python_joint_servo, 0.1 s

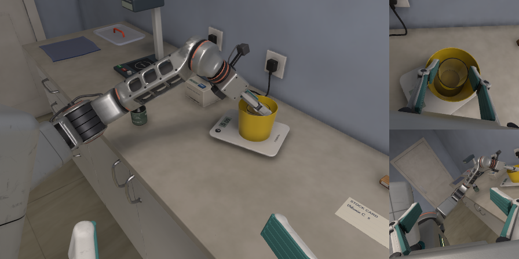R joints 88 30 -1 143 -113 96 33, 326 -92 1323, 30 95 -7, 87 -31 -38, 144. L joints 90 32 -51 71 -145 87 -15, 860 269 1029, 67 -24 -71, -34 -94 0, 68. Torso joints 198. Camera 246 -198 1520, 49 62 -61, 78 -63 -1
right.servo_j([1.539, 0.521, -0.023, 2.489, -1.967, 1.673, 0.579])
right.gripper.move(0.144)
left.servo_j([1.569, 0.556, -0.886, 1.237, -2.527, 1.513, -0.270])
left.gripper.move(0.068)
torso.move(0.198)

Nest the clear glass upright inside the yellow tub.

right.servo_j([1.538, 0.521, -0.023, 2.489, -1.967, 1.673, 0.579])
left.servo_j([1.567, 0.558, -0.886, 1.240, -2.526, 1.513, -0.269])
left.gripper.move(0.058)
